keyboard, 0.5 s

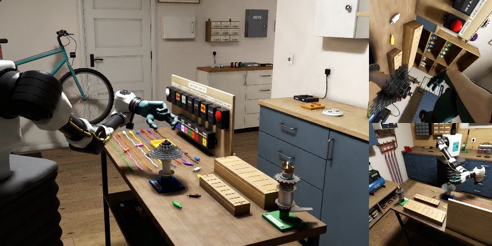R -71 361 1333, 33 26 -91, 94 1 35, 52, tips 15 13 124, 24 81 125, 6 80 125, -10 40 65, -21 39 59. Base. Camera 581, 0 25 97, 100 -1 0

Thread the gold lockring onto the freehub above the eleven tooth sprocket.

> a1 w1 x1 thumb 0 2 1 index -1 -2 0 little 1 0 1 B 36 66 -6.5
